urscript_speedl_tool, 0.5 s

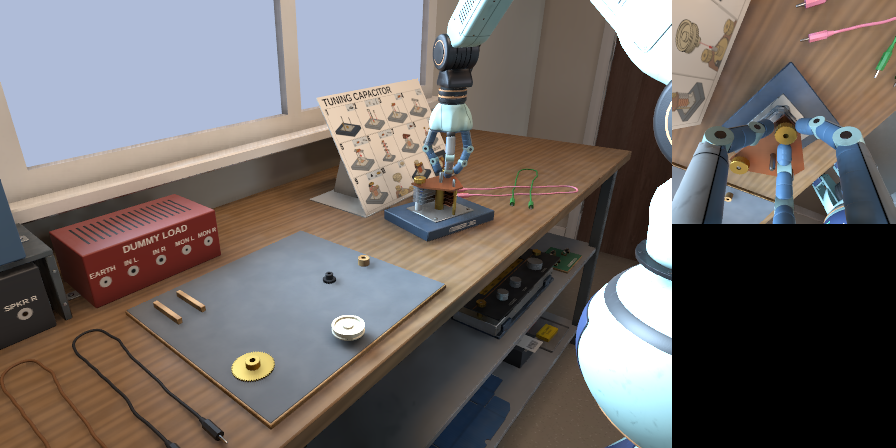R 245 322 1023, 0 100 0, 77 0 -63, 28, tips 0 -22 146, 21 12 146, -18 11 146. Base. Camera 1234, -1 40 91, 100 3 0

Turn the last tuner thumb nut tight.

speedl(in_tool([0.000, -0.001, -0.013, 0.00, 0.00, -0.14]), a=5)
rq_move(196)
set_thumb([0.000, -0.006, 0.002])
set_index([0.000, 0.000, 0.000])
set_middle([-0.007, 0.003, 0.000])
set_base([0.000, 0.000, 0.000])
